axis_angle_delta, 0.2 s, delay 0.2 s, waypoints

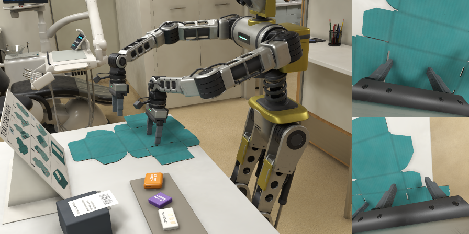R 605 -146 926, 12 13 -98, 17 -98 -11, 74. L 489 21 866, 18 3 -98, 15 -99 0, 90. Base. Camera 700 1446 1502, -19 -91 -36, -97 23 -5

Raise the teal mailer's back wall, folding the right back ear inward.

right position: 0.0 -0.1 -4.0; rotation: -0.91 0.35 0.24 0.1
left position: -0.3 -0.2 -1.2; rotation: 0.07 0.92 -0.38 0.7; gripper: 9.1
base: 0.0 0.0 0.0
